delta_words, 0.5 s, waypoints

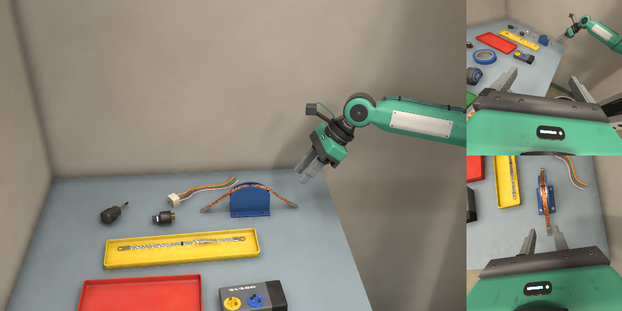R 165 751 1064, -59 80 -8, -11 2 99, 36. L 259 599 456, -32 34 89, 92 -11 37, 110. Base. Camera 862, 0 55 84, 100 0 0

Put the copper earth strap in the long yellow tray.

R left 26 down 55 away 4 tipaway 2 cw 3 tipright 4 L right 0 B500500500
